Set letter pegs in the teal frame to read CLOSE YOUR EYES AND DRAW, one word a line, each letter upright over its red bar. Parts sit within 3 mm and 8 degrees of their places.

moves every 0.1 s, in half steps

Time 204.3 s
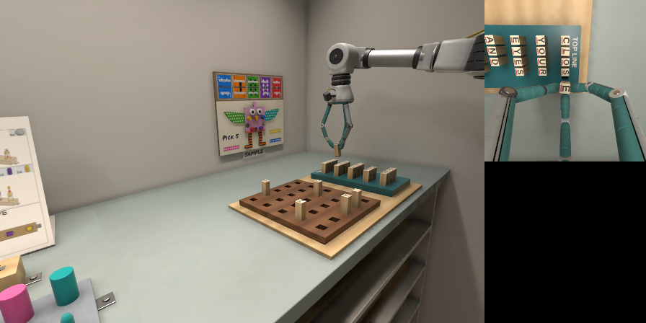C513 R583537453501600502484498599012t500485699i512507699m493505698e643478387

R504496502491496511500
R506496504485494517500
R508498505484494521500i497494499
R508504505482494523500
R509510507482494523500
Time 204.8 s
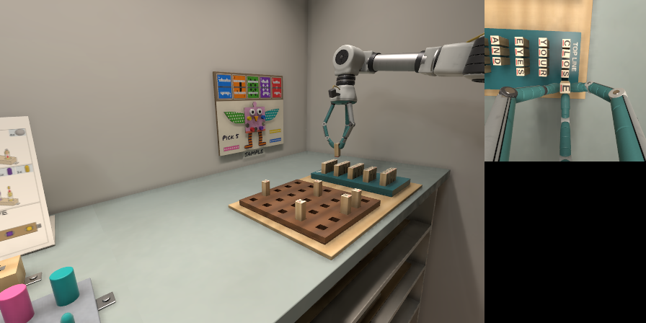C513 R583537453489599491480506598012t500485699i512507700m493504698e643480387

R506526506483494519500
R504546502
R502552498
R502546496i495495498
R500532496
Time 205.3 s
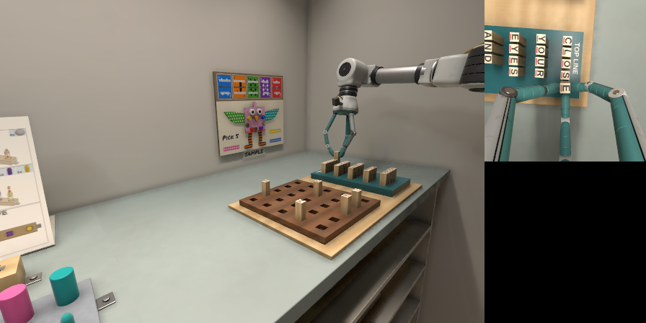C513 R584545454482597485477511597012t500485699i512507700m493504698e641485387

R500524496
R500522496
R500524496
R500520496
R500514496
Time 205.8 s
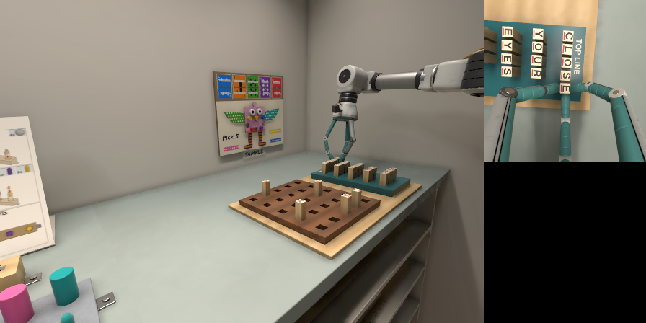C513 R584551454482597485477511597012t500485699i512507700m493504698e642487387

hold
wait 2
Rt500503499i497496498
R500498496t500501500i499499500
Rt500499500i501500500
Rt500499500i501501500m499501500
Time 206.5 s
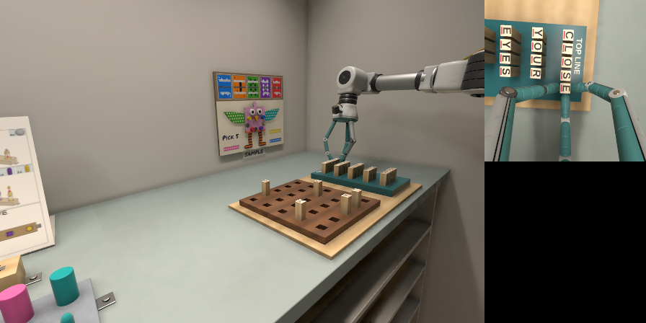C513 R584552454482597485477511597013t500484700i513508700m493504698e642488387

Rt500498500i502501500m498501500
Rt500497500i502501500m497502500
Rt500496500i503501500m496502500
Rt500498500i503501500m494503501
R498486496m494503501
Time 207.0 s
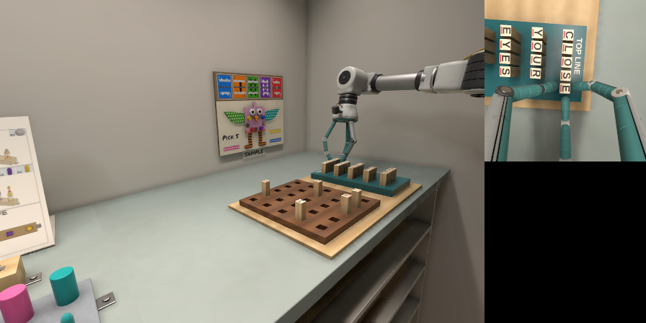C513 R584552454482597485477511597023t500480700i516509700m488507698e642488387

R498468496
R498438494506500496500m497502501
R495410492513500485500
R495384490520500476500e492432501
R493368490526500470500
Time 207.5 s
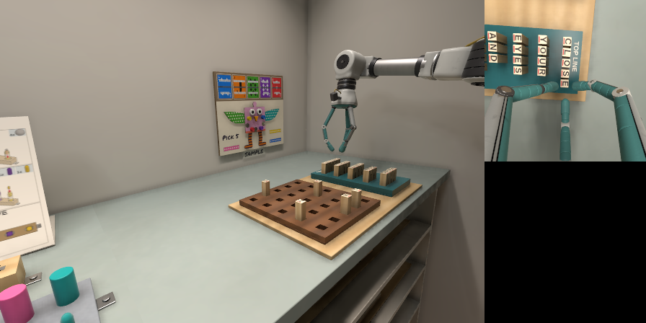C513 R584540454488599490478507597026t500480700i517510700m484510699e642481387

R493370490522500472500
R495388492
R500418496
R502454498
hold
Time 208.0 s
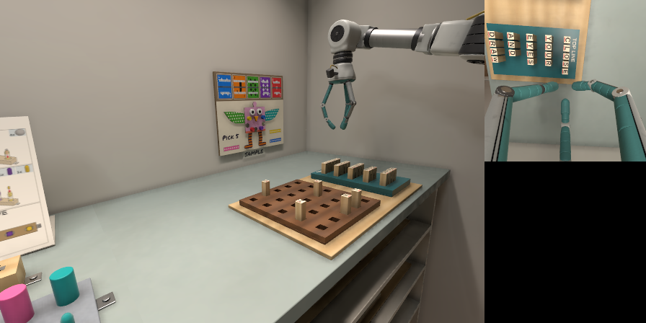C513 R584520454500600500478500598026t500480700i517510700m484510699e639470386

R500492496
hold
hold
hold
hold
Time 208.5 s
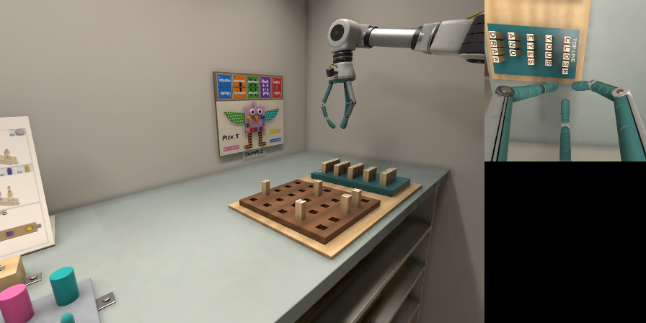C513 R584520454500600500478500598026t500480700i517510700m484510699e638469386

hold
hold
hold
hold
hold
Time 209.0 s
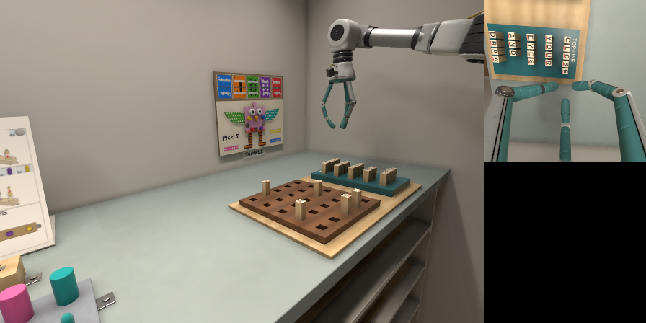C513 R584520454500600500478500598026t500480700i517510700m484510699e638469386

done
